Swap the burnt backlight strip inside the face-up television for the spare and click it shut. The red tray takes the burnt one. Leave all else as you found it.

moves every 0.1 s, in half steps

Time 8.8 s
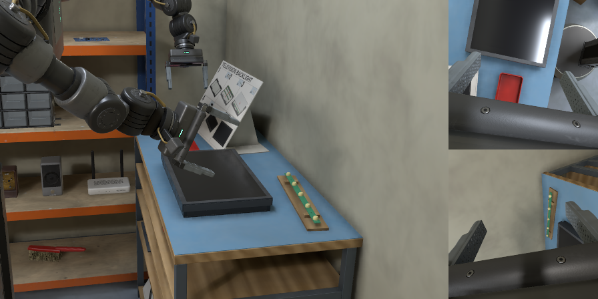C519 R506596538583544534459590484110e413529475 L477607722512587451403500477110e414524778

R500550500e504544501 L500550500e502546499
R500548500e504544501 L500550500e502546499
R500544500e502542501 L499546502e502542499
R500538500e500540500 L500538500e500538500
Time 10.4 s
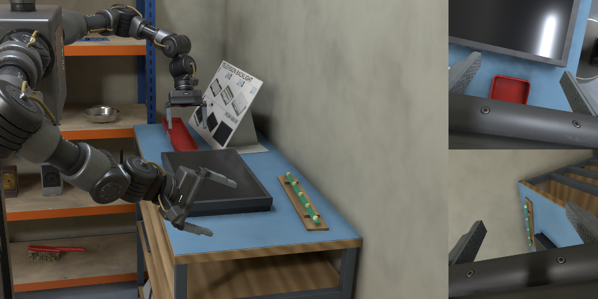C519 R506631538583544534459590484110e414563475 L477642722512587451403500477110e414559778

R500540500e500540500 L499540502e500540500
R500540500e500540500 L500540500e500542500
R500538500e498538499 L500538500e500540500
R500536500e498538499 L500536500e500538500
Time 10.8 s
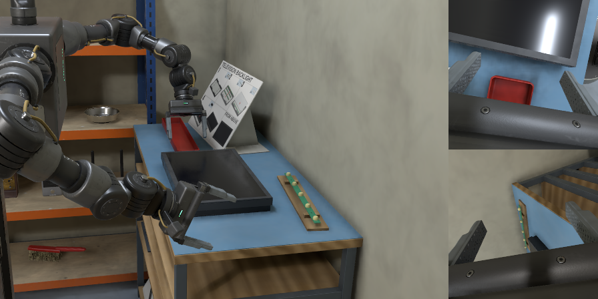C519 R506640538583544534459590484110e414572475 L477651722512587451403500477110e414567778

R498532499e496536499 L500532500e500536500
R498524499e494530498 L500524500e500530500
R500512500e494518498 Le500516500
Re498508499 L498504501
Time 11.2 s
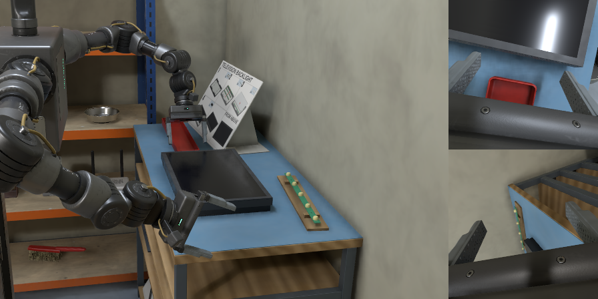C519 R506644538583544534459590484110e413578475 L477655722512586451403501477110e414573778

hold
hold
hold
L501508498
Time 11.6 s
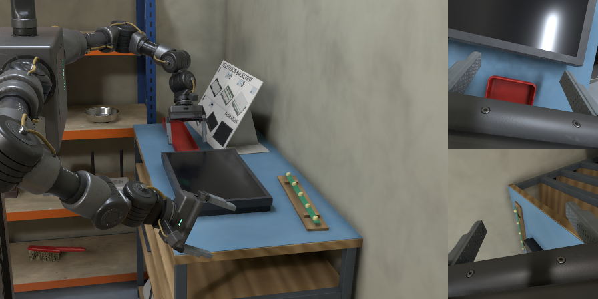C519 R506644538583544534459590484110e413578475 L477655722512587451403501477110e413573778

L501518498
L499532496499500502500
L500540494
L504534489
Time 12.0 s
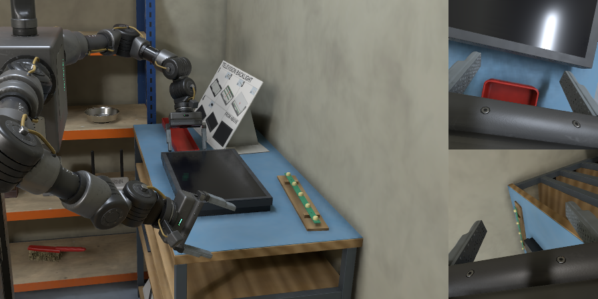C519 R506644538583544534459590484110e413578475 L477662721511587451403499477110e415576777

L503522484
L505510476
L506504468
L510500455
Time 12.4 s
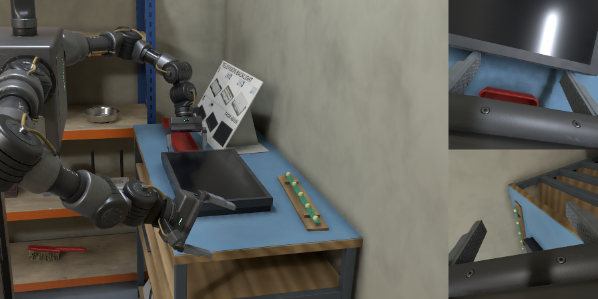C519 R506643539583544534460590483110e413578475 L477664718511587452403499477110e417578776

L516498434
L520498422
R500502494 L520496420
L518496422
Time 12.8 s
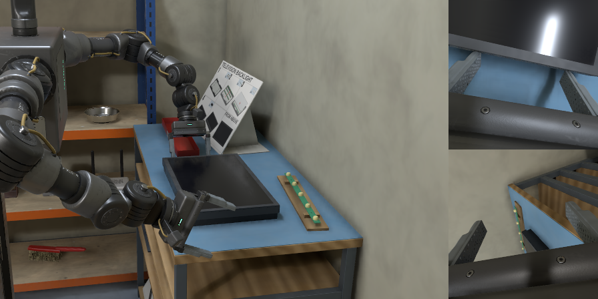C519 R506644538583544534459590484110e413578475 L481664704512587452403500475110e424580771

L515498425
R501500502 L516498421
R502502501 L519498412e549502454
L520498406
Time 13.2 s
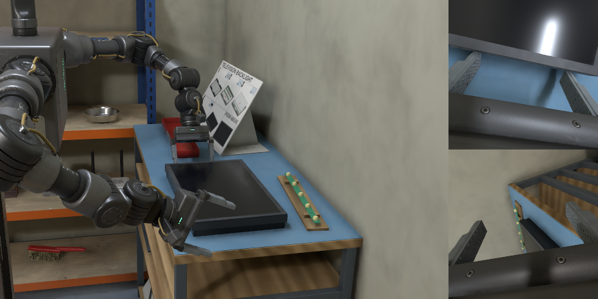C519 R506643539583544534459590483110e413578475 L484664690512587452403499475110e433581764

L521496404
L521496404
L521496404
L521498404
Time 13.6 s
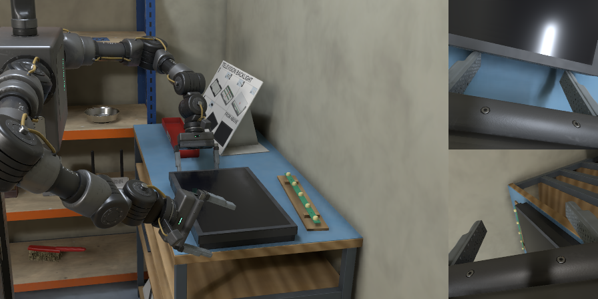C519 R506643539583544534459590483110e413578475 L489664672512587452403499475110e443582752

L520498408
L517498415
L513498429
L509498449
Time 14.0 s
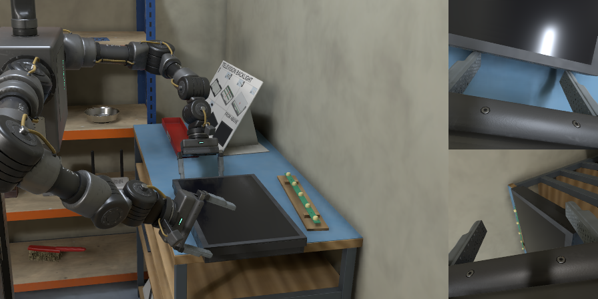C519 R506644539583544534459590484110e413578475 L492664658512587452403499475110e450584741

L507496464
hold
hold
L501498490
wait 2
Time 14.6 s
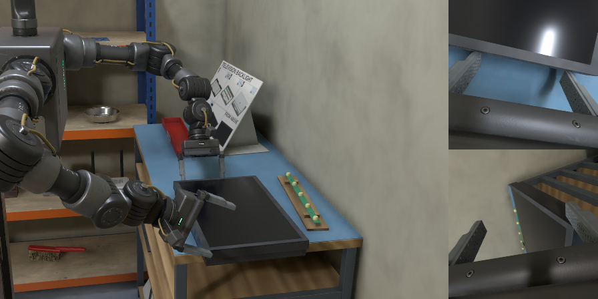C519 R506643539583544534459590484110e413578475 L492664656512587452403500476110e452584738

R499500502501500496500
R498498508505498491500
R498498514506498487500
R497500516507498483500
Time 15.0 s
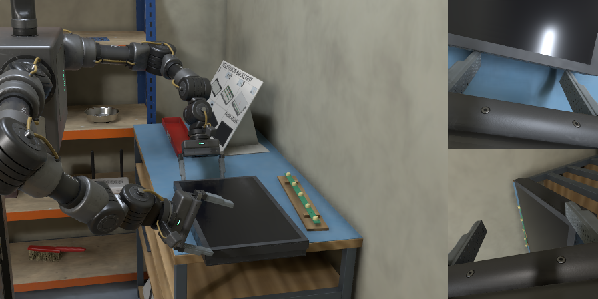C519 R505643541586537536466593486110e414579475 L492664656512587452403500476110e452584738

R498512514507498485500
R498528506503498490500
R499542502501500496500
R500548500
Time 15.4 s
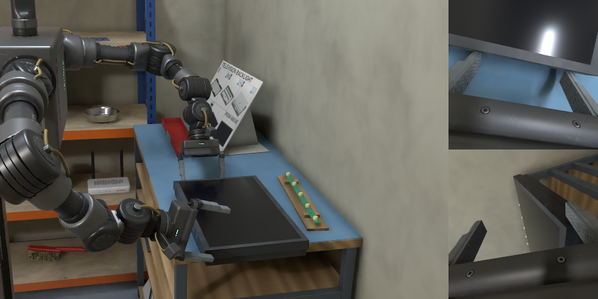C519 R505649543587531537471595488110e419585477 L492664656512587452403500476110e452584738

R499542504
R498528508
R496514513
R497506518
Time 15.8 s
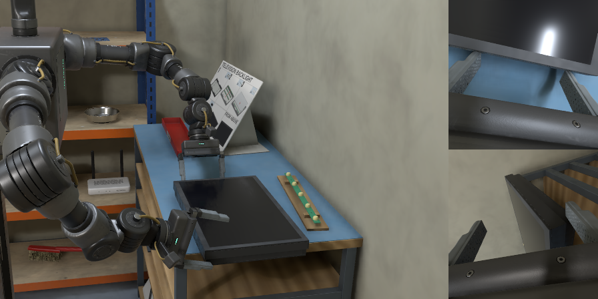C519 R504654545587531537472595488110e423589479 L492664656512587452403500476110e452584738

R497502518 L502498488498502499500
R497500518 L502498486
R500502519499498510500 L504496487498500499500
R504502520498498520500
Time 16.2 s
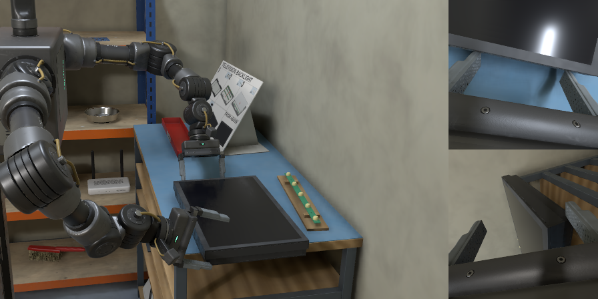C519 R505655546587536534468593484110e424590479 L493664656511588453403499475110e452584737

R508502521497498524500
R508502521496496526500
R506504521498496527500
R506504521501498525500
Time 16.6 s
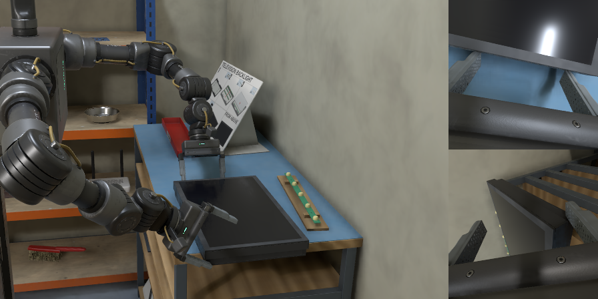C519 R507656547579553531452585476110e424585479 L493664656511588453403499475110e452584737

R504504520501498523500
R504502520500498519500
R502502520501500517500
R503500518504500514500
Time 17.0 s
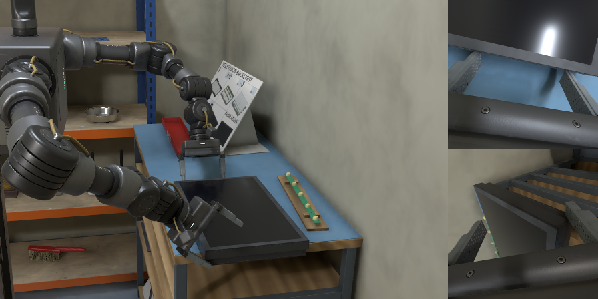C519 R508657548571565527442576472110e427583480 L493664656511588453403499475110e452584737

hold
R499498516509500505500
R499496516508500502500
hold
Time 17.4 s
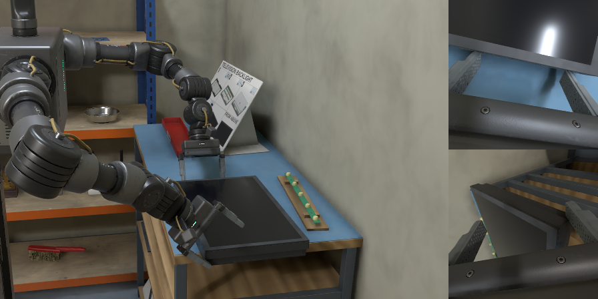C519 R508657548570566527440575471110e428583480 L493664656511588453403500475110e452584737

hold
R501496502 L499496496
R505496489 L496494507496500499460
R510494467 L493496523499500498460
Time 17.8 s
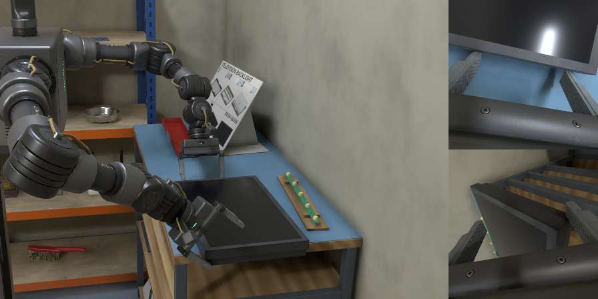C519 R509657546569566529440575473110e427582480 L492663657512587452403500476104e451584738

R517494451504502501460 L494496534503500497460
R519496464500504508460 L501492523509498497460
R524498484495506517460 L509492511516498495460
R530498499490508526460e556490521 L516492503525498493461
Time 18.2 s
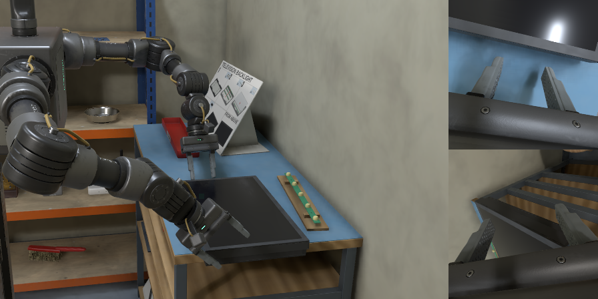C519 R513657540565572526433570474077e427581479 L493662661515590460403505475047e451581740

R534496504488510532460e576488534 L520490502530496490500
R538492505487512536460e589484544 L521486500533494489500
R536494505487512536474e594484556 L518486501533496487500
R536492507485512535500e596476563 L518486501533496487500
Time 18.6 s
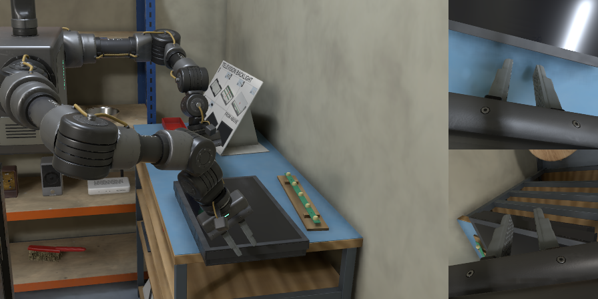C519 R521656541546587514416549474030e444578488 L497659661524595482405519475029e457573728

R533492508486510533500 L518486503533496489500
R533496516490508524500 L518486503532496491500
R532504524494504513500 L516484501530496490500
R530508526 L513486500524496491500
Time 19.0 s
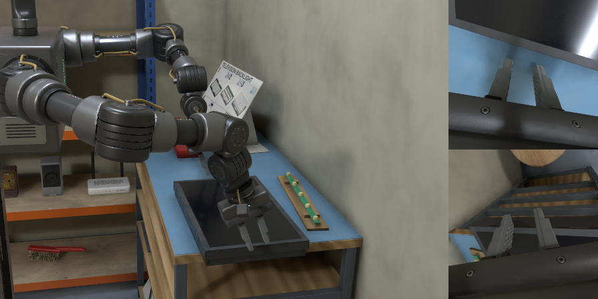C519 R528655545534594507409534476030e459575500 L501656661531595504408531477029e461567712

R521508519 L508490500516498495500
R511502512500500500500 L504496501509498497500
hold
hold
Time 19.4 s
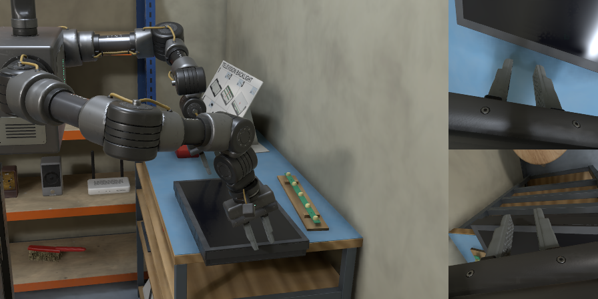C519 R530656547533594507409534476030e462575504 L501656662533594510409534478029e461565706

hold
R500500500
R499506502 L500506500
R499516504 L499518498
R499526504 L499530496
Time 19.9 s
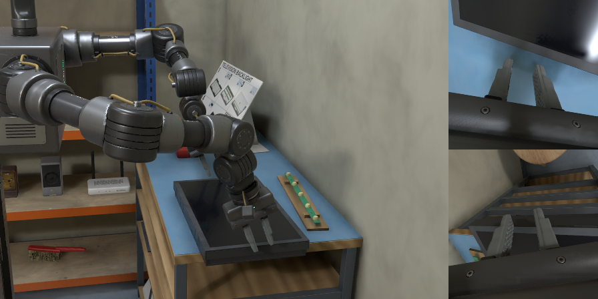C519 R530658548534594507409534476030e462576504 L501658661533594510409534478029e462566706

R499534504 L500536494
R498530508 L501532490
R498514514 L504516487
R494502519 L503504482
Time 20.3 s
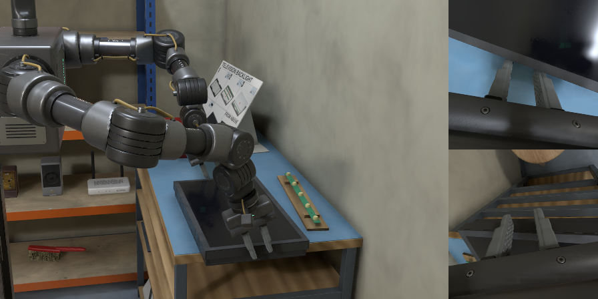C519 R530663550533594507409534476030e463579505 L502663659533594510409534478029e462571703

R494498519 L503498482
R495498517 L503498484
L503498482
hold
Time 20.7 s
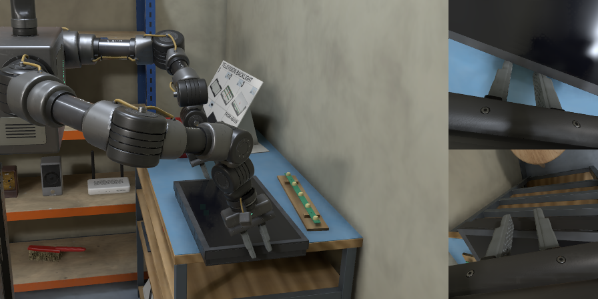C519 R529663550534594505409534476030e464579506 L502663659532594512409534478029e462571701

hold
R498494520 L503492482
R498486520 L503484482
R496470520 L501470482
R496460520 L501460482
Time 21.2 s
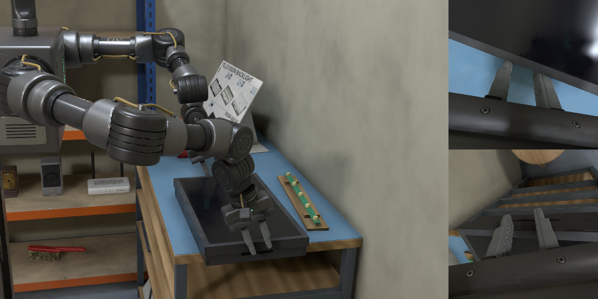C519 R529660550534594505409534476030e464578506 L502660659532594512408534478029e462569701

R496452520 L501452482
R496452520 L501452482e497462497
R496462520 L501462482e496466499
R499474518 L501474482e497474497
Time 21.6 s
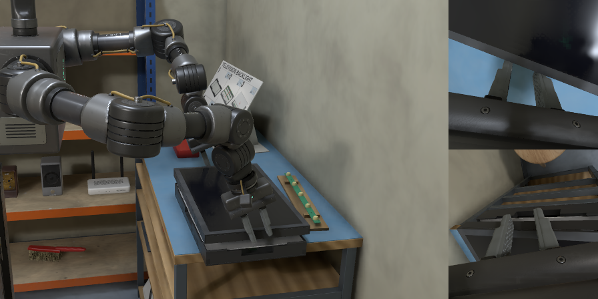C519 R529652550534594505409534476030e463574505 L502652659532594512409534479029e462563702

L501486482e498482493
R499492518
hold
hold
R494492527 L497492491
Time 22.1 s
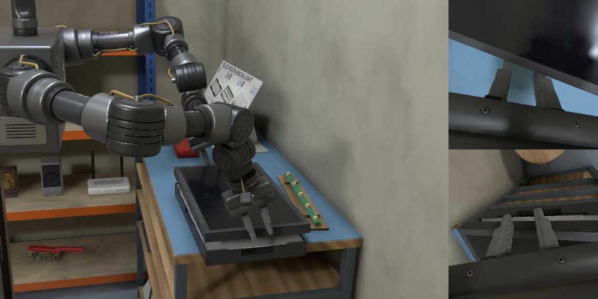C519 R529652550534594505409534476030e463574505 L502652659532594512408534479029e461560701

R491492537 L494492500
R486490554 L488490517
R478490571 L484490533
R473492590e529494536 L476488551
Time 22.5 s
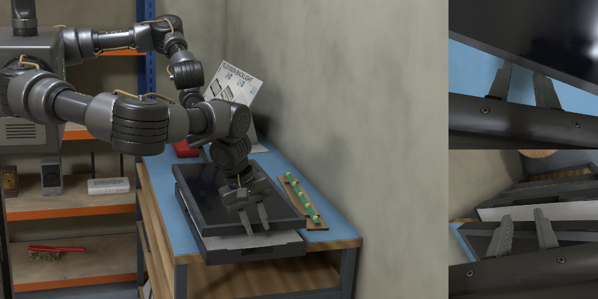C519 R527651556534594505409534476030e466574508 L500651665532594512409534479029e461559708

R468496603e536492547 L469490566496500501500
R467496613506496500500 L466490576
R466496617508496500500 L465492579
R464498617 L463492579498500499500
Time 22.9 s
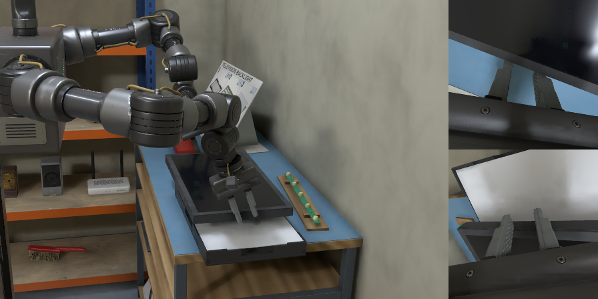C519 R521652575533594506409534476030e473573518 L493650684532594513408534478029e456557726

R464496617506496500500 L464490577
R462498616 L466490577498500499500
R462498616508496500500e538472587 L465490579
R462498616e533452592 L466492577496500501500
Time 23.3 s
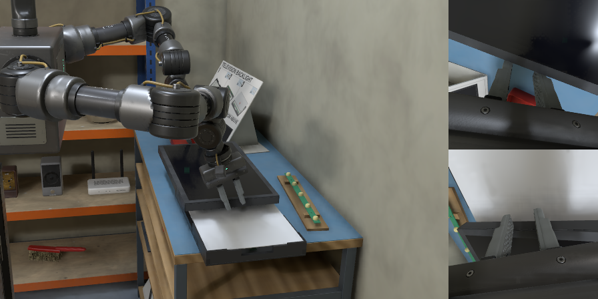C519 R514653595533594507409534475030e480572533 L485649703532594514409534478029e447556744

R462494616e529462597 L465492579
R462496616 L466492577498500499500
R462496616508496500500 L466490577e434494572
R462498616e514490598 L466492577498500499500
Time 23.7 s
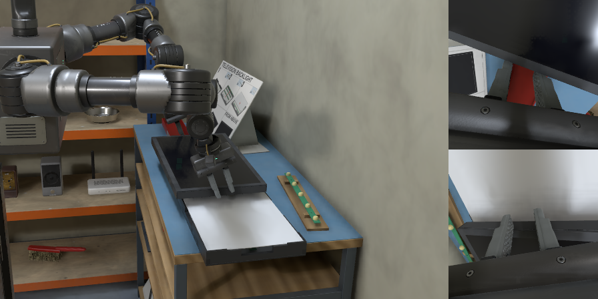C519 R507653615533594508409534475030e485568552 L478649723531594516409534477029e434556761

R462496616508498500500e508480603 L468492578498500499500
R462496618508498500500e503486606 L467492580
R460496617e498496602 L465492579498500499500
R461496616508498500500 L465490579
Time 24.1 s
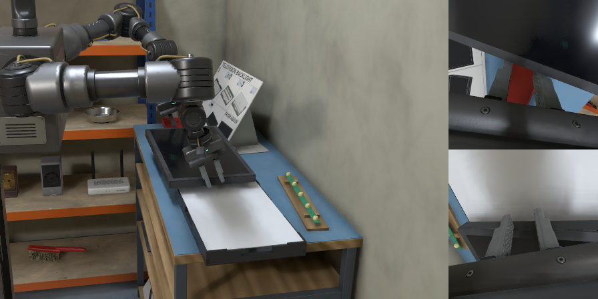C519 R501654635532594510409534474030e486566573 L470648743530594517409534477029e417557775

R461496616 L468490578
R462496610508498502500 L469492574498500499500
R464498604 L471494567
R469504589 L478500552
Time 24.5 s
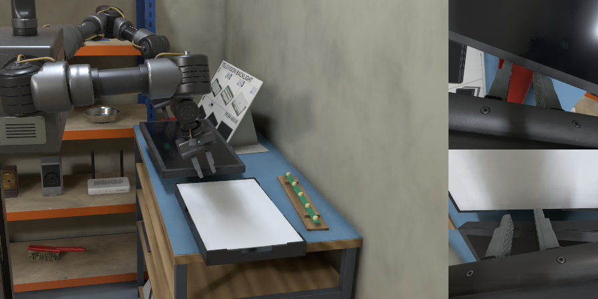C519 R495655654532594511410534474030e483568591 L463647761529594518409533476029e398561784

R475512570508498500500 L486510533499502498500
R482526545 L495526511
R487540528 L502540492e499514502
R492542519 L505542483e513514498
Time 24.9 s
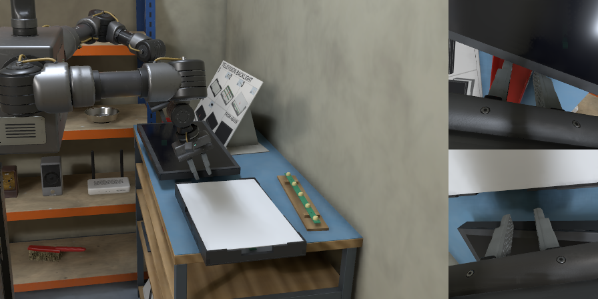C519 R492661661532594512410534474030e481573598 L460653768530594519409534476029e393565786

R492536519 L505536483496502499500e509512499
R492524519 L505526485
R490512518 L502516486
R493502510 L503504490
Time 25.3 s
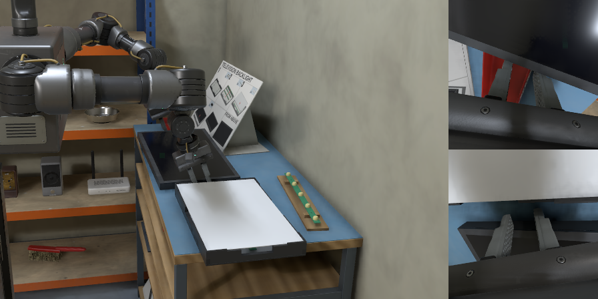C519 R492668661532594513410534474030e481578598 L460660768529594519409534476029e394567786

R494500505 L501498496
R497500497 L499496502
R500500492 L498496508
L496496507
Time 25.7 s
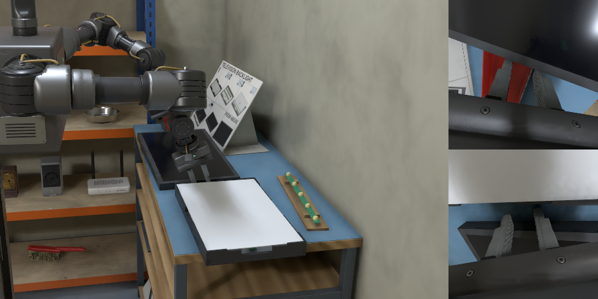C519 R492668661531594515410534474030e482578596 L460660769530594518409534477029e392568786

R502500494
hold
R501500498 L500500500
L500500500
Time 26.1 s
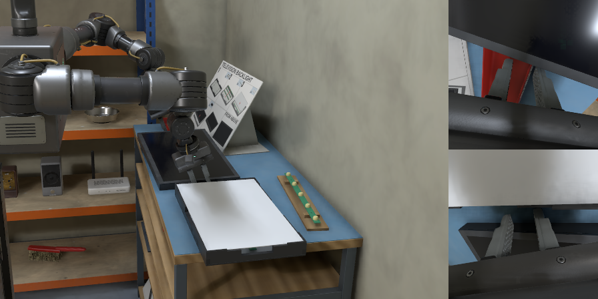C519 R492668660531594515410534474030e482578596 L460660770530594517409534477029e392568787

R500494500e499490504 L500494500
R500480500e499478504 L500482500
R500458500 L502466494500500500510
R501432498 L505452485e507474496
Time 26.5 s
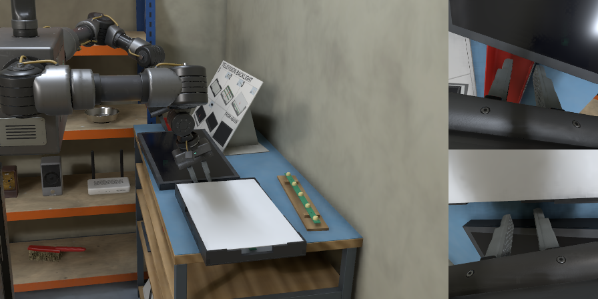C519 R492664660531594515410534474030e482574596 L460656769530594517409534477032e391567787

R506424481499500502510 L514456460499500504500e535466488
R513438456499502504500 L525478432498500506500e568468475
R524464430496502505500e510452440 L533496412496500507500
R532486409495500509500e511460422 L539500401495500509500
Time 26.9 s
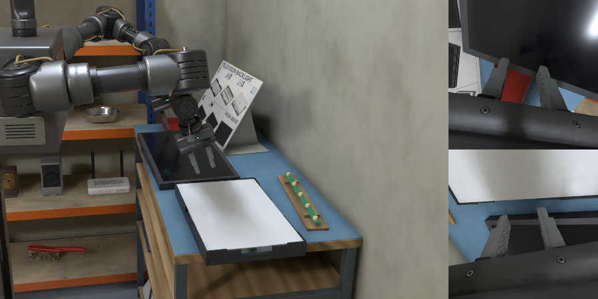C519 R495651652530595514409532475040e484563587 L464651757527595515408530476039e403561782

R533496397497500510500e512478407 L537498398495500509500
R532502395497502510500e509496402 L535500398495502509500
R533500393495502509500e503494401 L536500396495502509500
R534500395495500509500 L537500398496500507500
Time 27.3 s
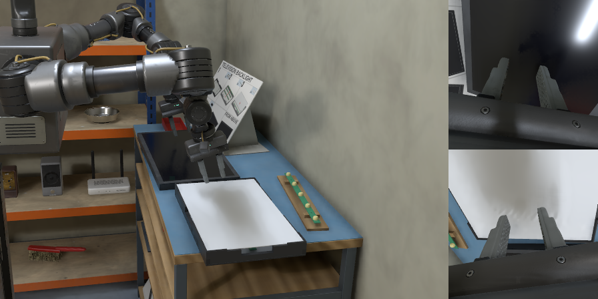C519 R502651630523597511407525475040e486560567 L472651735521597512406524476039e424557770

R534500395495500509500 L537500398496500507500
R533500397495502509500 L537500398495502509500
R534500395495502509500 L537500398495502509500
R533500393495502509500e482492421 L535500398496500507500
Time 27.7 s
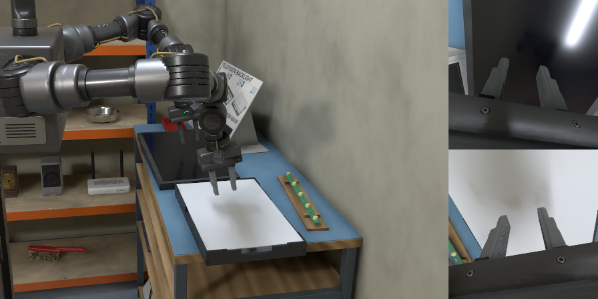C519 R509651608517598508405518474040e484560549 L480651714515598509404517476039e440557754

R532500395497502510500 L535500398494500506500
R532500395497500510500 L537500398493500508500
R533500397495500509500 L537500400495500509500
R534498395496502507500 L537500398496502507500
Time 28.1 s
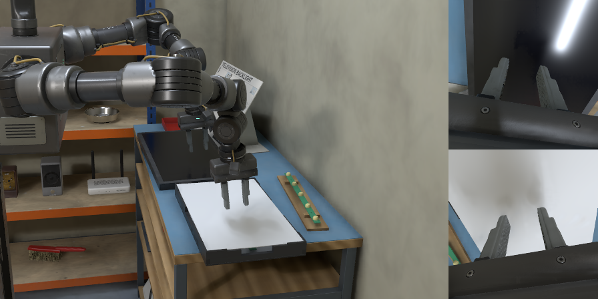C519 R516651586510599505404511474040e480560534 L488651693509599506404510475039e452558736

R533500397496502507500e483492461 L537500400496502507500
R532500395495502509500 L537500400496500507500
R533498399495500509500 L535498400496500507500
R532498401496502507500 L534498404494500506500
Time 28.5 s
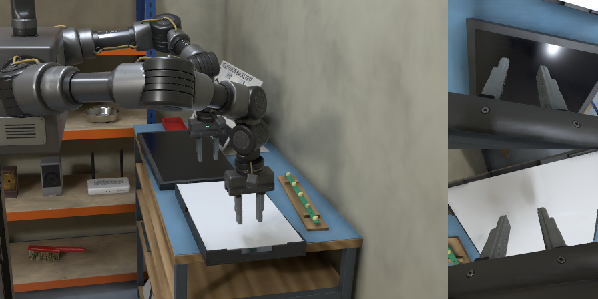C519 R523651564504600502403504475040e476559527 L496651672503600503403504475039e459560715

R528508415496502507500 L530508417494502505500
R519522437496500505500 L522522442497502503500
R511530466 L512532468
R504532489 L505532489
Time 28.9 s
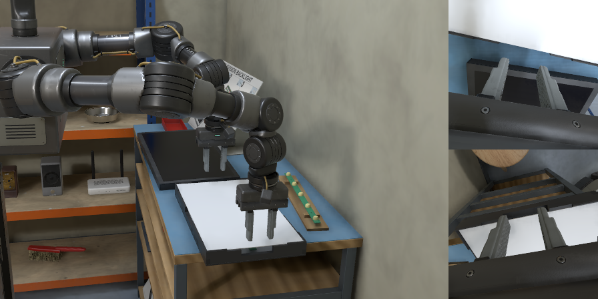C519 R528655550500600501403500475040e476562526 L501655658500600500403500476039e462564700

R501524498 L500524500
L499510502500500500500
hold
L500500500
